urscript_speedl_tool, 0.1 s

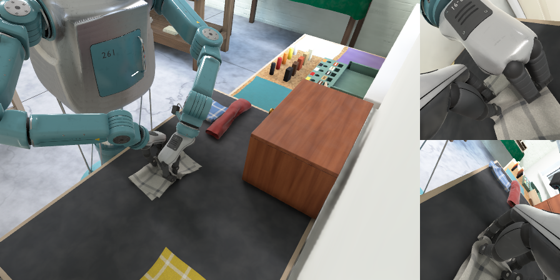R -124 663 633, 9 99 -6, 59 0 80, 2, tips 15 37 125, 21 58 125, 4 51 126. L -73 663 581, 4 100 -3, 60 0 80, 1, tips 15 -36 126, 20 -52 126, 4 -52 126. Base. Camera 687, 4 67 74, 100 -6 0

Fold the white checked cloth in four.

speedl(in_tool([-0.008, 0.000, -0.066, 0.00, 0.00, 0.00]), a=5) # right
rq_move(255) # right
set_thumb([0.000, 0.000, 0.000]) # right
set_index([0.000, 0.000, 0.000]) # right
set_middle([0.000, 0.000, 0.000]) # right
speedl(in_tool([-0.003, -0.002, -0.070, 0.00, 0.00, 0.00]), a=5) # left
rq_move(255) # left
set_thumb([0.000, 0.000, 0.000]) # left
set_index([0.000, 0.000, 0.000]) # left
set_middle([0.000, 0.000, 0.000]) # left
set_base([0.000, 0.000, 0.00])
